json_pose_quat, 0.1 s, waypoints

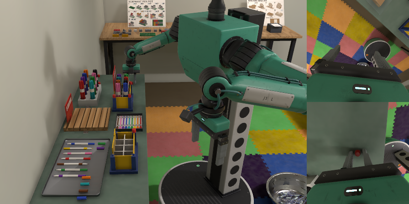R 211 -623 16, -1 0 -100, -92 40 1, 30. L 436 515 321, 0 0 -100, 0 -100 0, 110. Base. Camera 879 1067 850, -39 -79 -48, -90 44 0
{"right": {"position": [0.211, -0.623, 0.016], "rotation": [0.002, 0.547, -0.837, -0.002], "gripper": 0.030}, "left": {"position": [0.436, 0.515, 0.321], "rotation": [0.001, 1.000, -0.001, -0.001], "gripper": 0.110}, "base": [0.000, 0.000, 0.000]}

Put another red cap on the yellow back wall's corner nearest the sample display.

{"right": {"rotation": [-0.002, 0.553, -0.833, -0.002], "gripper": 0.000}, "left": {"rotation": [0.001, 1.000, 0.000, 0.000]}, "base": [0.000, 0.000, 0.001]}
